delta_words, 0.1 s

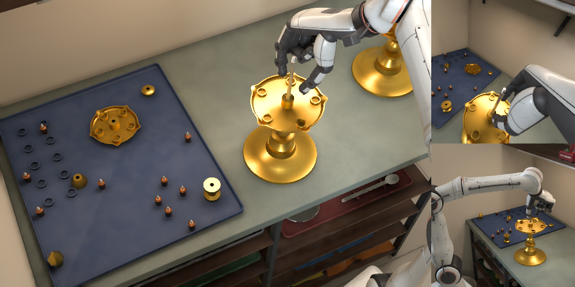R 157 918 804, -23 96 -18, -67 -3 74, 22, tips 22 36 177, 22 97 178, 9 62 103, -14 56 93, -30 56 84. Base. Camera 1182, 0 82 57, 100 1 0

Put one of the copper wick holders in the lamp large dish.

R left 24 up 9 near 5 tipaway 0 open 1t500500500i500500500m500500502r500500500l501500500 B500500500
